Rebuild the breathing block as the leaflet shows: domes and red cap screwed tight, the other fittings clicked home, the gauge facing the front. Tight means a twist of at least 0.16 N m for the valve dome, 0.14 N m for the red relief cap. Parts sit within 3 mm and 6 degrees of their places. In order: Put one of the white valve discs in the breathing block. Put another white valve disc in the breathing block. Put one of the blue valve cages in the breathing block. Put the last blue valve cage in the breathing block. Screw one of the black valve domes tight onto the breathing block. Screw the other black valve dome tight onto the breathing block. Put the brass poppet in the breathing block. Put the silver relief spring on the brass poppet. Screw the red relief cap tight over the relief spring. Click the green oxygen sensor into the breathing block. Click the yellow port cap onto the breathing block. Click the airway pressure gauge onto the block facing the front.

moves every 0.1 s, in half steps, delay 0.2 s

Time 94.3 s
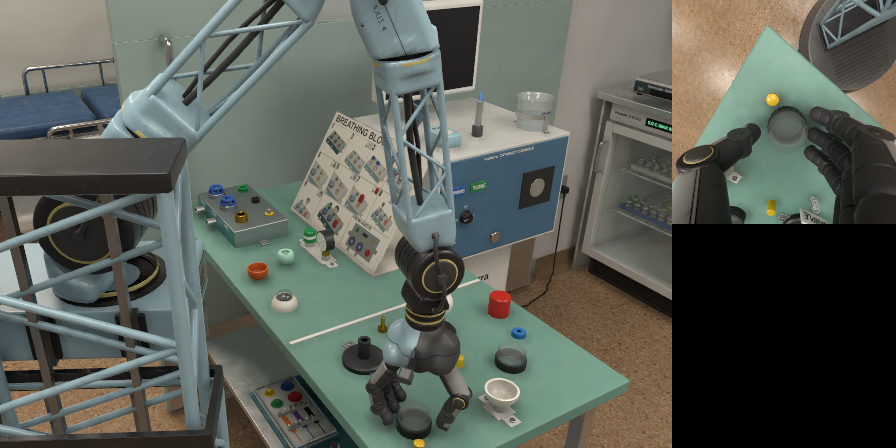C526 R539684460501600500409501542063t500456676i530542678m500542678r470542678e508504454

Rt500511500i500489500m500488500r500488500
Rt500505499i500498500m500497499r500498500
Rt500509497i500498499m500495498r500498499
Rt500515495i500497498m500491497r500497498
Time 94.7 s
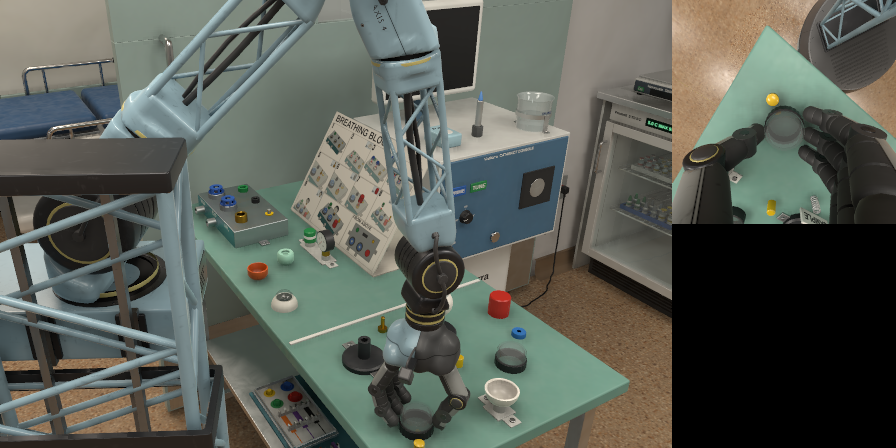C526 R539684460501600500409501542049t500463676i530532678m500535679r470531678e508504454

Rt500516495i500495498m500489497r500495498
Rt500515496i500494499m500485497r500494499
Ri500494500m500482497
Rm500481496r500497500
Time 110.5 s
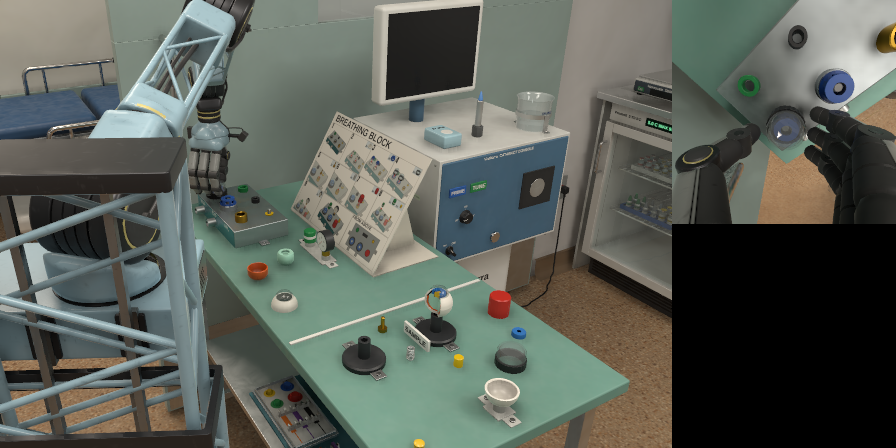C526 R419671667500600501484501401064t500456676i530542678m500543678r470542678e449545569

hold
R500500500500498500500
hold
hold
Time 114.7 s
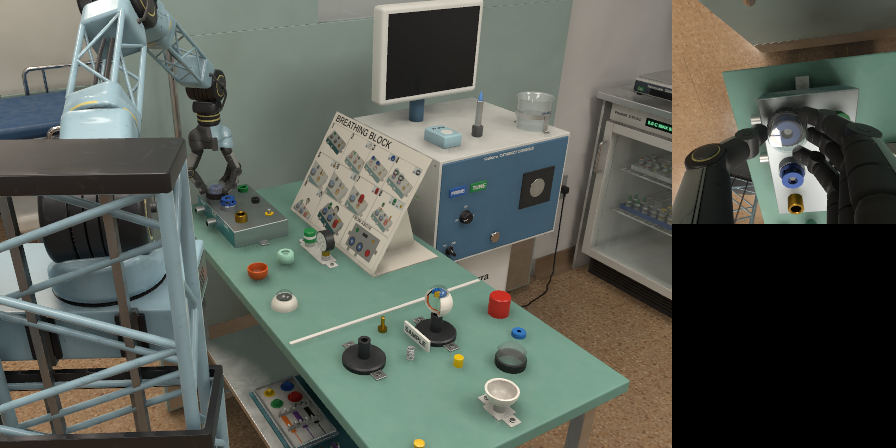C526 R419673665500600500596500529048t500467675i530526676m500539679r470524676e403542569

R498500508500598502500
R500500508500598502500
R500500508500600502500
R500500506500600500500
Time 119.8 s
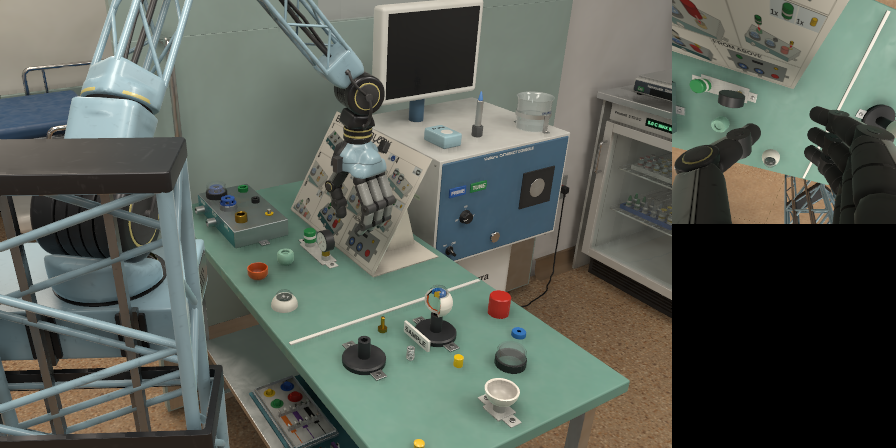C526 R517652573499600500573501431063t500456675i530542679m500543678r470542678e445500537

R606498400500476500500
R604498400500476500500
R604498398500478498500
R606500398500478498500
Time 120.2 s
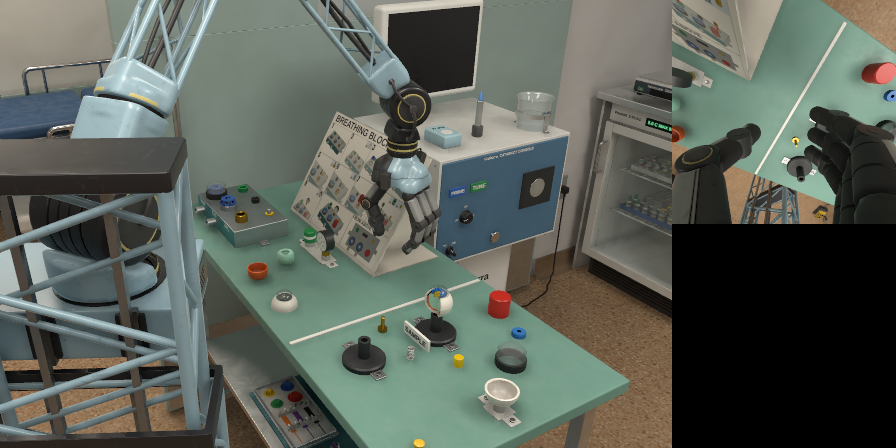C526 R538652553499600501584501445063t500456675i530542679m500543678r470542678e462499529

R604506398498480498500
R604514398498480500500e580528467
R600528400500482500500e584536467
R594542403500484498500
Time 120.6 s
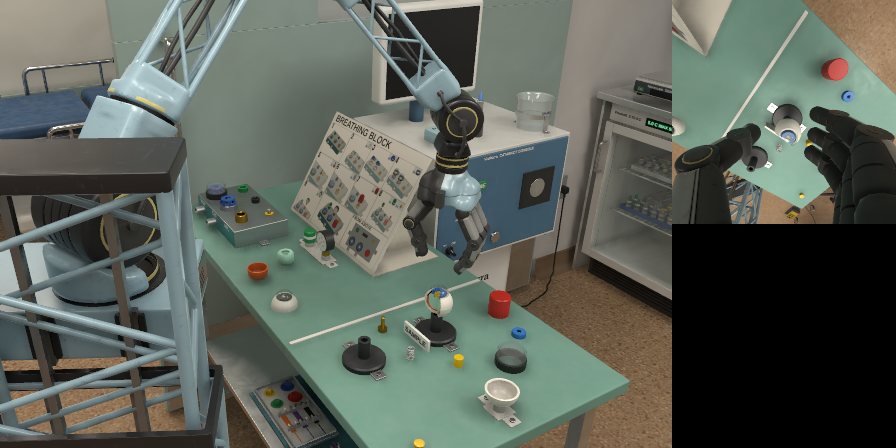C526 R559652532499600500591501459063t500456675i530542679m500543678r470542678e479502520

R583556413500486498500
R568564426500488498500
R549564445500492498500
R534556462
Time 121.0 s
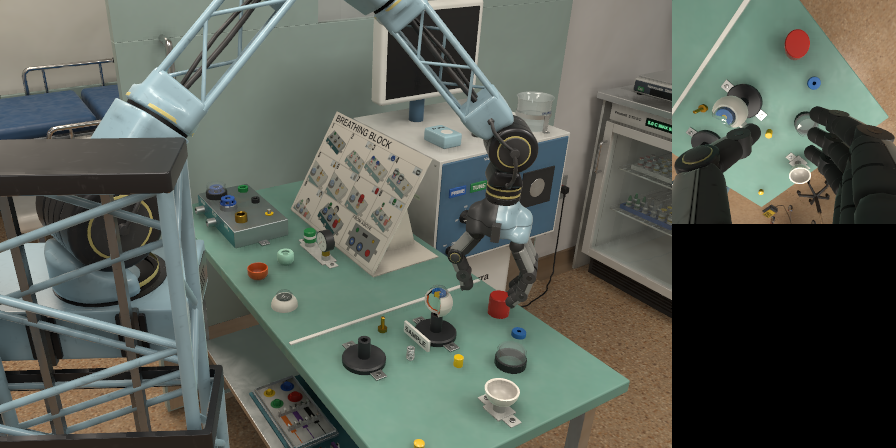C526 R578660513499600500595501470063t500456675i530542679m500543678r470542678e496510513

R519540477
R513528485
R505514490
R500506496
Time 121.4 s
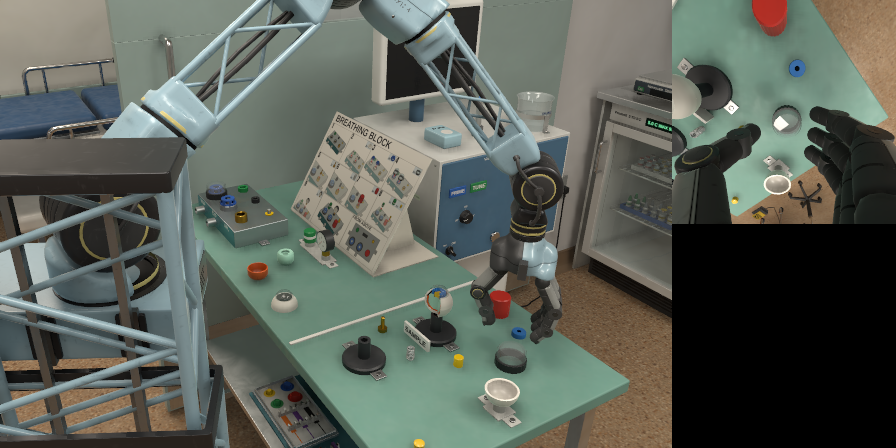C526 R587671504499600500597501474063t500456675i530542679m500543678r470542678e507519509

hold
hold
hold
R498506496
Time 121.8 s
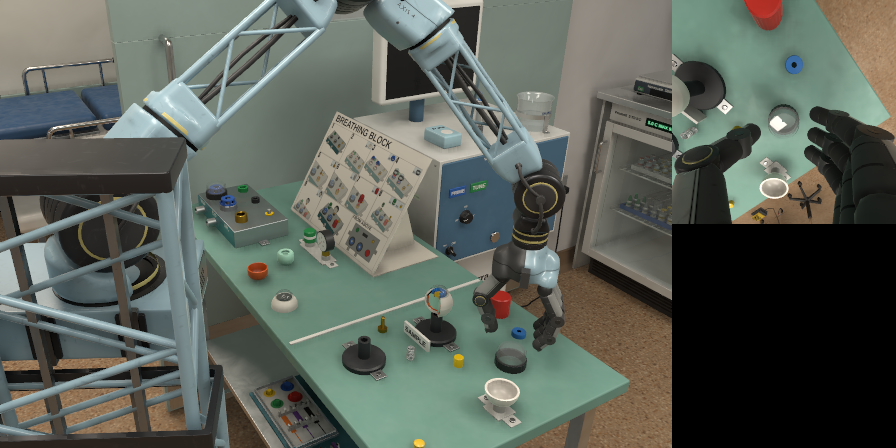C526 R587673503500600500596500474063t500456675i530542679m500543678r470542678e509520509

R494514492
R491522487
R491528489
R492532494
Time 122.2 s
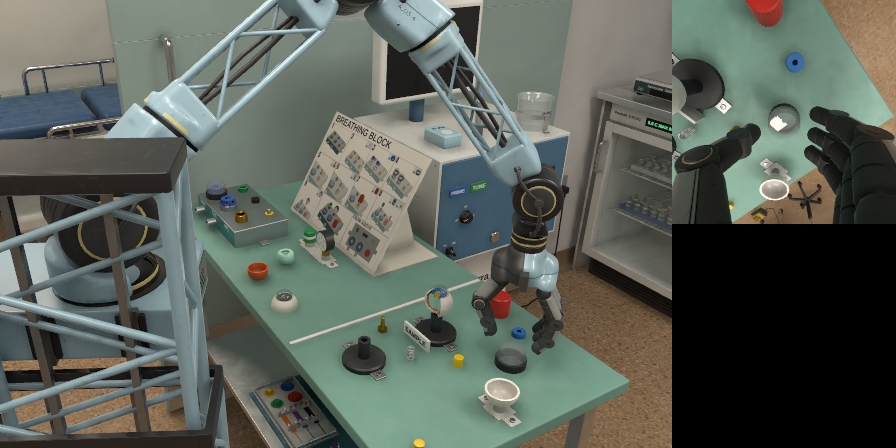C526 R587675502500600500596500474063t500456675i530542679m500543678r470542678e509520509

R498534498
R500528500
R500520500
R498514500
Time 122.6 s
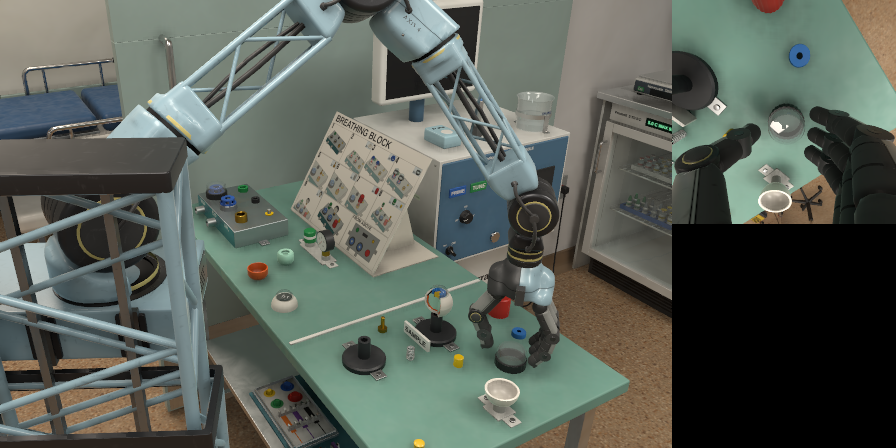C526 R586682501500600500596500474063t500456675i530542679m500543678r470542678e512523508

R500508500
R500504500
hold
hold
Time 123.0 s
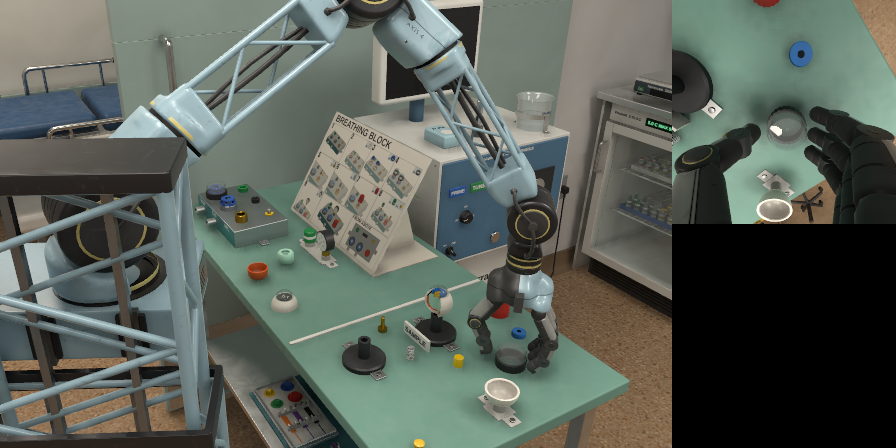C526 R586684501500600500596500474063t500456675i530542679m500543678r470542678e514525508

hold
Rt500503500i500496499m500497500r500497500
Rt500506500i500492499m500493500r500493500
Rt500510500i500489499m500490500r500490500
Rt500511500i500489500m500488500r500489500
Rt500502500i500499500m500499500r500499500
Rt500507499i500499500m500497499r500499500
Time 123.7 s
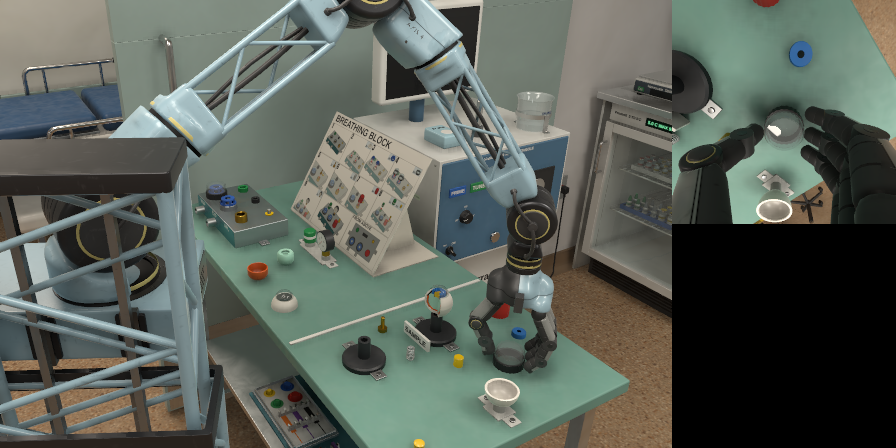C526 R586684501500600500596500474051t500462676i530534678m500536678r470535678e514525508

Rt500513497i500498499m500493498r500497499
Rt500516495i500494498m500490497r500494498
Rt500517495i500492498m500486497r500491498
Rt500514496i500493499m500483497
Rt500513497m500481497
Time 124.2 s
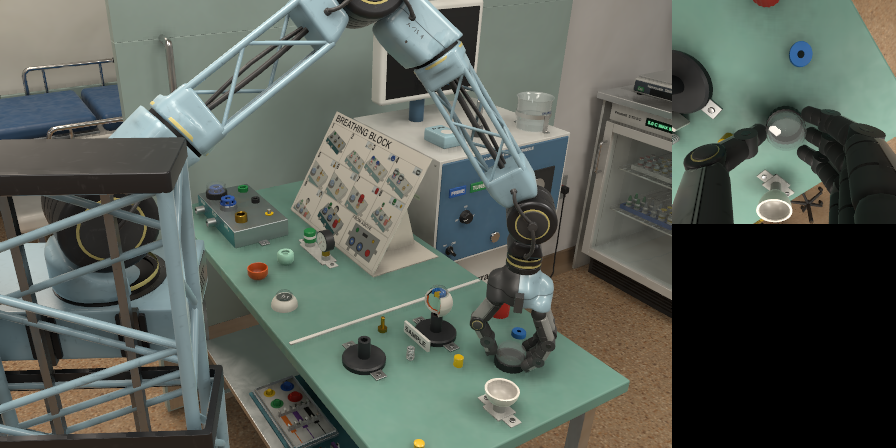C526 R586684501500600500596500474048t500467675i530530677m500538678r470530677e514525508

hold
Rt500514497i500495499m500480496r500498500
R500498500
R500490500
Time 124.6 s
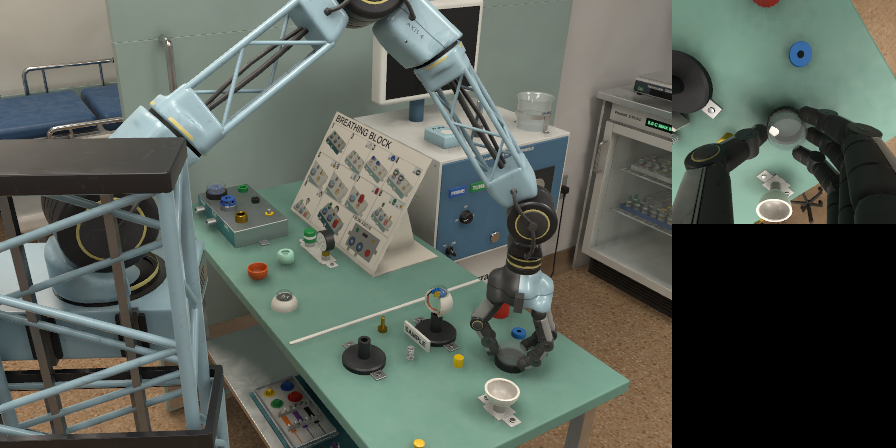C526 R586684501500600500596500474048t500468675i530527677m500539679r470524676e514525508

R500476502500498500500
R498456504500492500500
R492440508500484500500
R481422517500474500500
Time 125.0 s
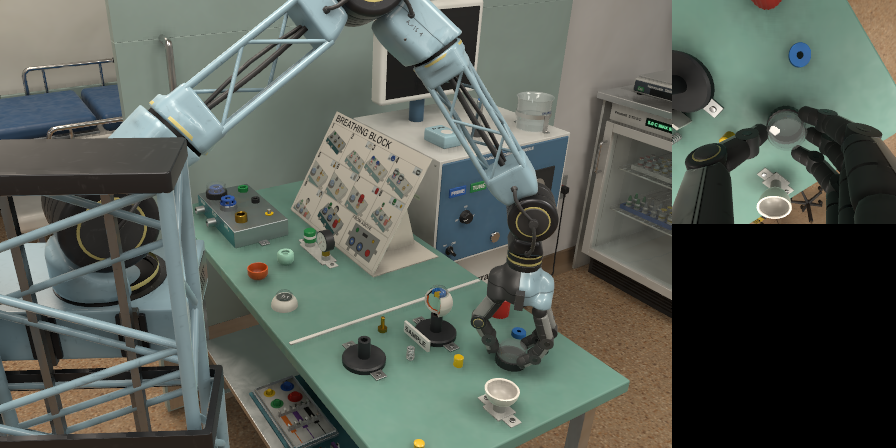C526 R586683501500600500596500474048t500468675i530527677m500538679r470522676e513524508

R468410526500462500500
R451406543500450500500
R435414556500440502500
R422428568500434502500
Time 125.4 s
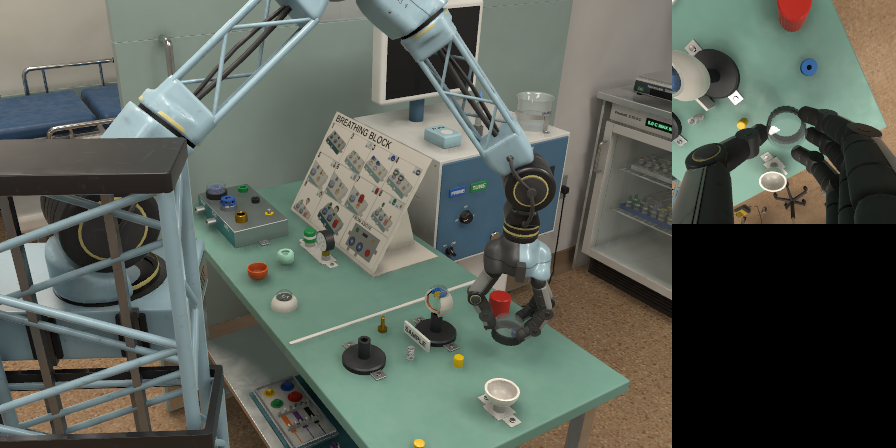C526 R583668504501600500600499491048t500468675i530527677m500539679r470522676e504513506

R418444573500430502500
R414464575500428502500
R413480577500426502500
R413494577500424502500
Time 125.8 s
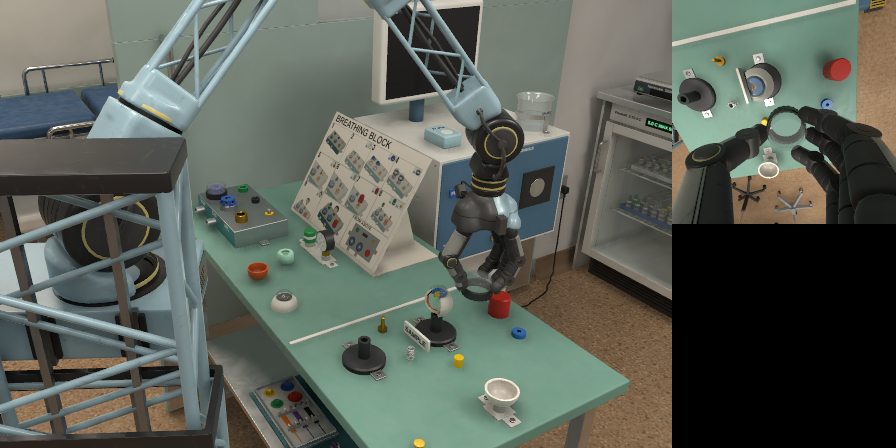C526 R568653516501600501594499535048t500468675i530527677m500539679r470522676e490499503

R415504577500422502500
R418514575500420500500
R420520572500420500500
R424522572500420500500
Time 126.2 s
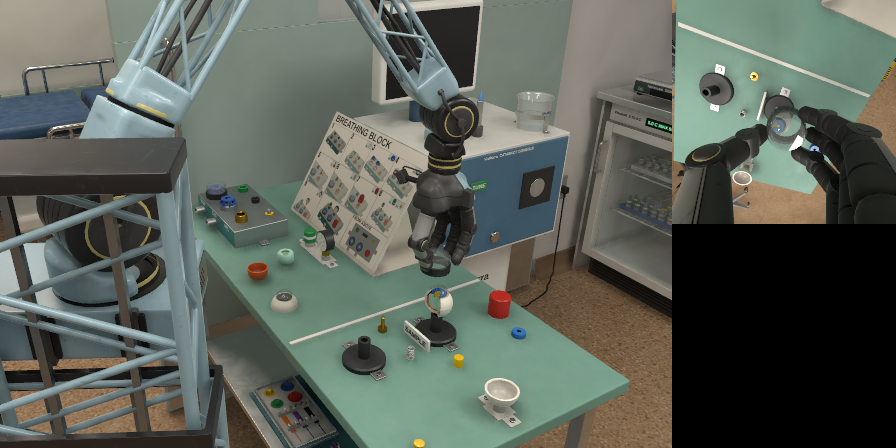C526 R551651532500600500563500578048t500468675i530527677m500539679r470522676e481494503

R424522572500420502500
R424522570500420502500
R426522570500420500500
R426518570502418500500
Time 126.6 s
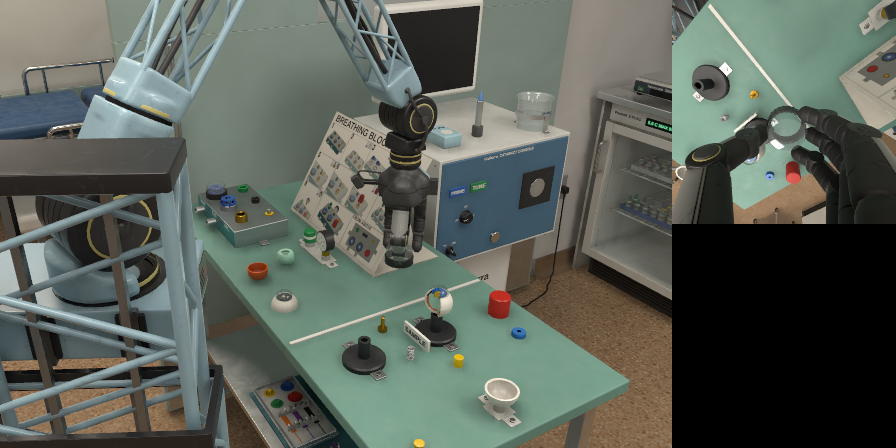C526 R535655546500600500512500599048t500468675i530527677m500538679r470522676e478493506

R426516572502418500500
R428510572500418502500
R428506572500418500500
R428502574502418500500
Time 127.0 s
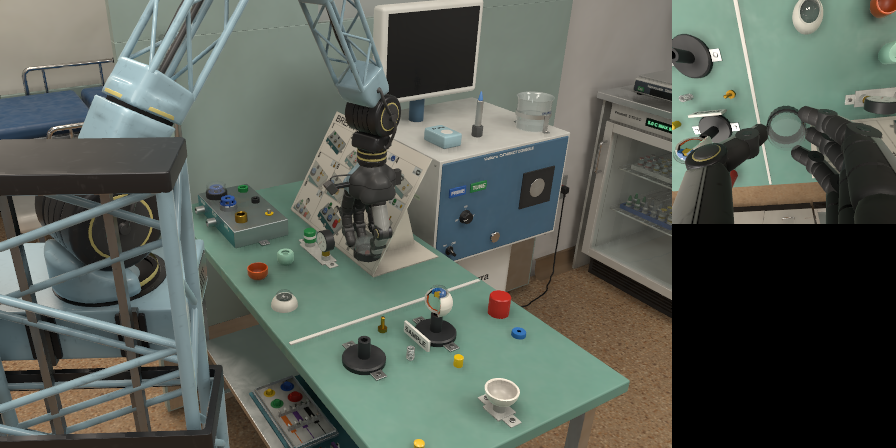C526 R520659560500600500456500590048t500468675i530527677m500538679r470522676e477495510

R426498572502420500500
R428496572500420502500
R426494574500420502500
R426494576502418500500
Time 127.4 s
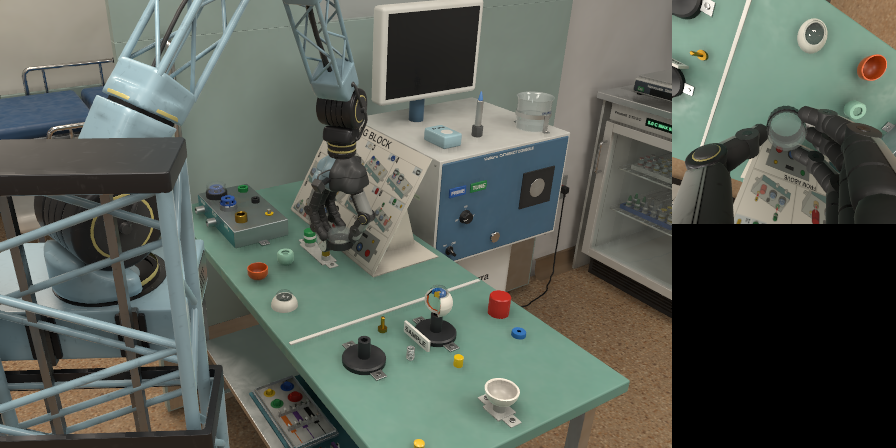C526 R505659575501600500414501551048t500468675i530527677m500538679r470522676e476496514

R426490576502418500500
R424490576500420500500
R423490578500422502500
R423492578502422502500
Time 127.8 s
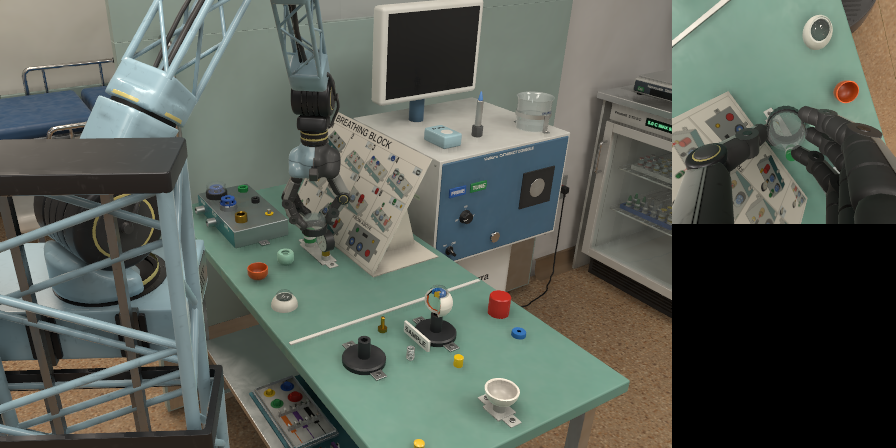C526 R490658590501600500400501496048t500468675i530527677m500538679r470522676e475499518

R421492580502424502500
R419492581502424500500
R415496583502426500500
R415498585502428500500
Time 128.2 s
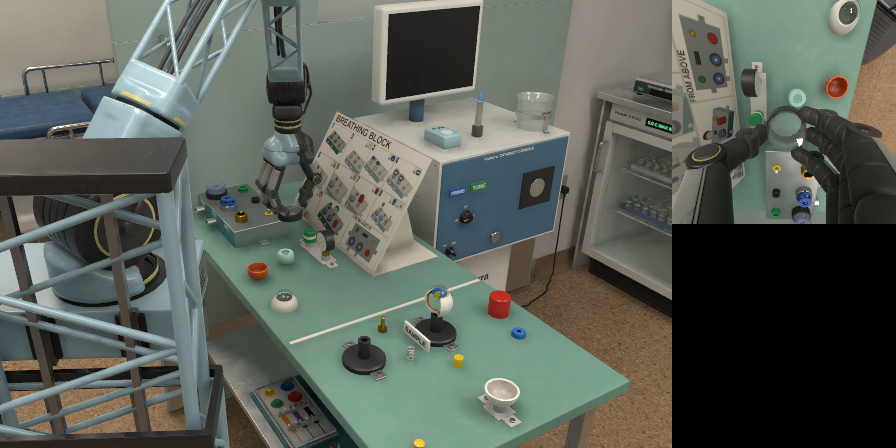C526 R474656605500600500417500445048t500468675i530527677m500538679r470522676e476504525

R413502585502430500500
R411506589500432500500
R407510589500436500500
R413514585502446500500
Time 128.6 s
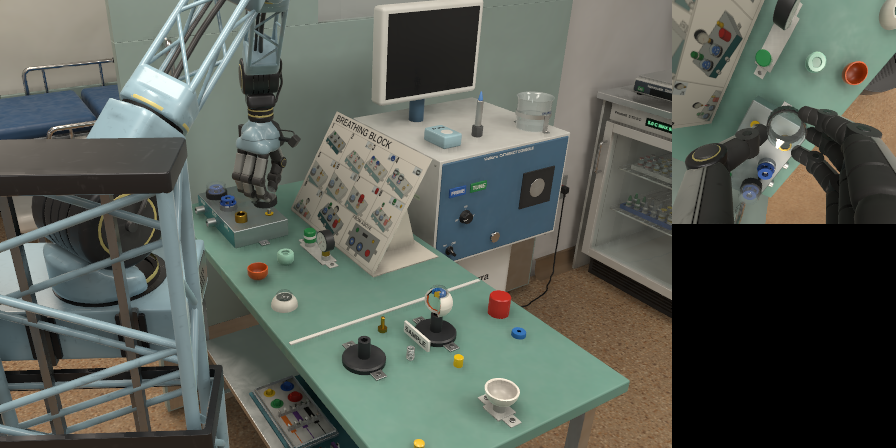C526 R457656622500600501455501411048t500468675i530527677m500538679r470522676e476512535

R422516576502456500500
R436516562502470500500
R447514551502484502500
R464512536502494500500
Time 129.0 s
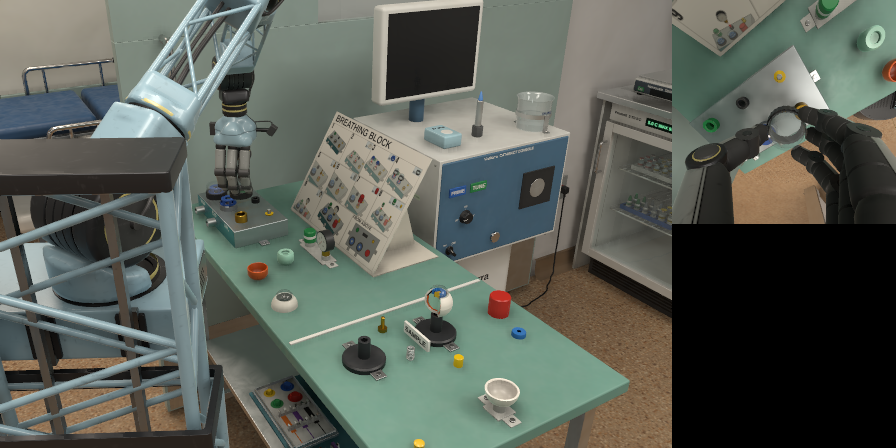C526 R440658639500600500493500400048t500468675i530527677m500539679r470522676e472524548

R479506523502498500500
R487504511
hold
hold
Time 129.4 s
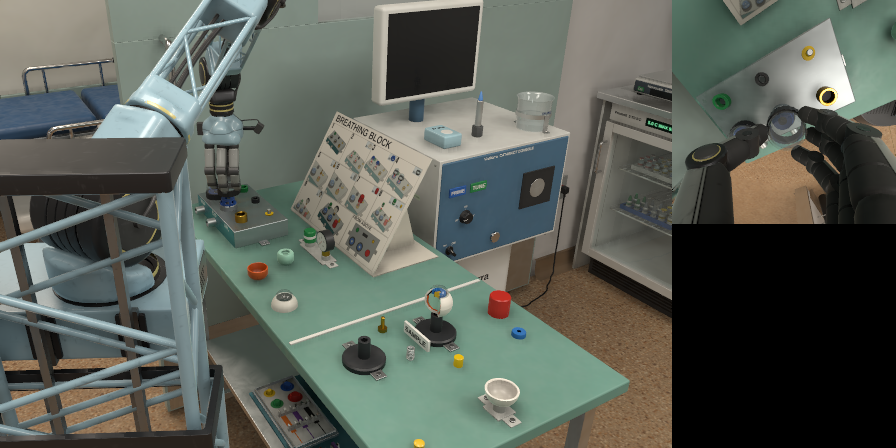C526 R431661647500600500501500400048t500468675i530527677m500538679r470522676e467530555

hold
hold
R500500500
R500500500500498500500
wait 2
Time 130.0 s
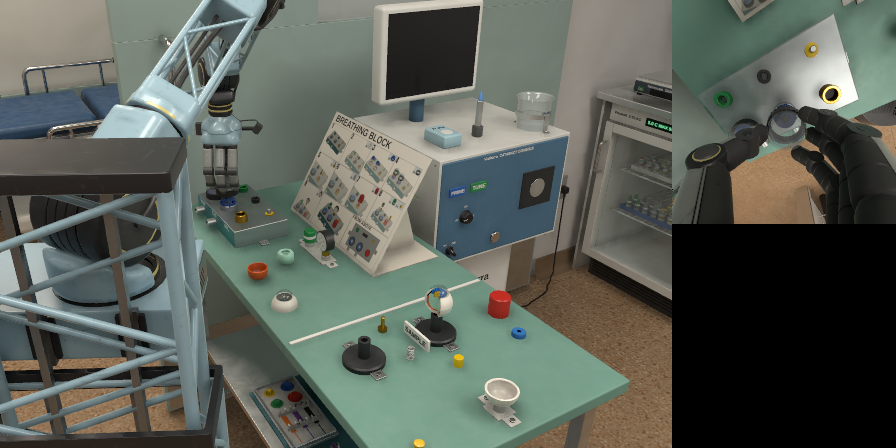C526 R431661648499600501500501400048t500468675i530527677m500538679r470522676e467530555

R500504500
R500512502
R500520502
R498522502
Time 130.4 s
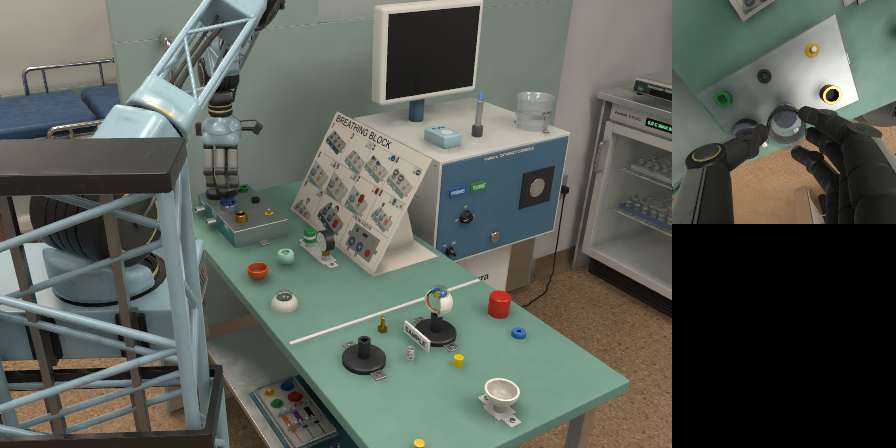C526 R431661648499600501501501400048t500468675i530527677m500538679r470522676e467531555

R498524500
R498526500
R500526500
R502520500
